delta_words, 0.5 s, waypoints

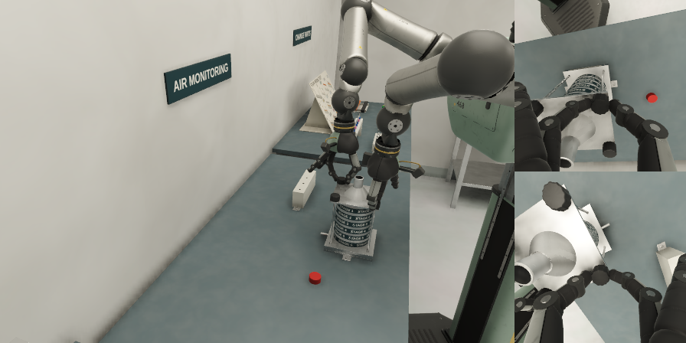R 254 490 978, 3 100 -8, -72 8 69, 21, tips 0 -20 145, 23 101 131, 0 19 147, -23 99 132. L 315 492 837, -2 100 8, -57 6 -82, 21, tips 0 20 145, 23 -99 133, 0 -18 146, -23 -98 133. Base. Camera 681, 0 43 90, 100 1 0

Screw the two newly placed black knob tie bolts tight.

R left 1 up 1 away 1 tipaway 2 cw 62 tipright 5 close 16t500518493i500488508m500473488r500490507 L up 1 tipnear 1 cw 62 tipleft 5 close 16t500483493i500509507m500525489r500509507 B500500500
